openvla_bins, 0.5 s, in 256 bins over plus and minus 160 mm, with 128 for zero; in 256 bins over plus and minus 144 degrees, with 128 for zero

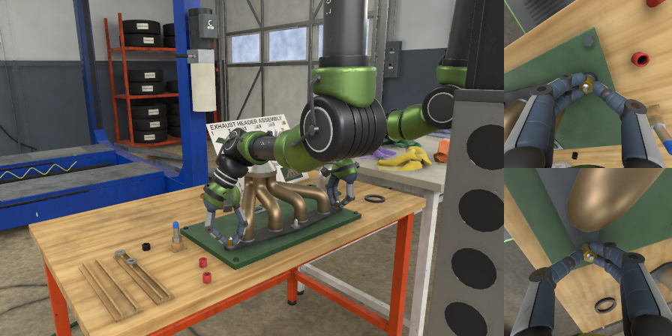R 273 108 1183, -9 91 41, -49 -40 78, 8, tips 0 -13 144, 12 11 146, -12 14 147. L -57 177 936, 15 95 26, -97 18 -13, 8, tips 0 13 144, 12 -12 146, -12 -12 146. Base. Camera 453, -1 -97 -25

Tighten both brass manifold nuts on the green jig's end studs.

126 129 129 125 164 137 0 128 127 129 128 128 128 128 127 128 128 128 130 129 164 138 0 128 128 128 128 128 128 128 128 128 128 128 128
